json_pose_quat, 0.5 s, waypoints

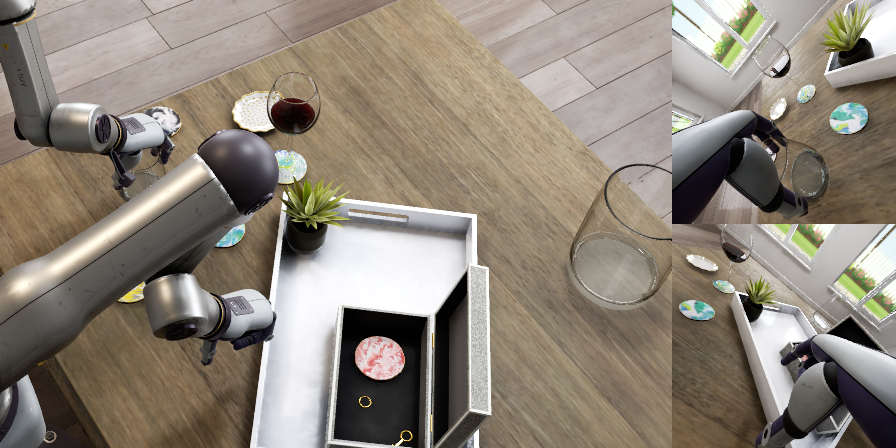R 426 -251 147, 0 0 -100, 98 -19 0, 62, tips 17 -6 137, 28 109 138, 5 36 98, -11 31 88. L 548 122 129, 1 18 -98, -100 0 -1, 76, tips 16 -5 138, 27 -98 138, 5 -97 138, -16 -94 134. Camera -165 -805 1557, 49 34 -80, 67 -73 10
{"right": {"position": [0.426, -0.251, 0.147], "rotation": [0.001, 0.772, 0.636, 0.000], "gripper": 0.062, "thumb": [0.017, -0.006, 0.137], "index": [0.028, 0.109, 0.138], "middle": [0.005, 0.036, 0.098], "ring": [-0.011, 0.031, 0.088]}, "left": {"position": [0.548, 0.122, 0.129], "rotation": [0.068, -0.705, 0.703, 0.059], "gripper": 0.076, "thumb": [0.016, -0.005, 0.138], "index": [0.027, -0.098, 0.138], "middle": [0.005, -0.097, 0.138], "ring": [-0.016, -0.094, 0.134]}}

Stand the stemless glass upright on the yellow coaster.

{"right": {"thumb": [0.017, -0.007, 0.137]}, "left": {"position": [0.465, 0.047, 0.129], "rotation": [0.066, -0.704, 0.704, 0.062], "gripper": 0.061, "thumb": [0.018, -0.032, 0.137], "index": [0.025, -0.078, 0.137], "middle": [0.005, -0.088, 0.137], "ring": [-0.016, -0.093, 0.134]}}
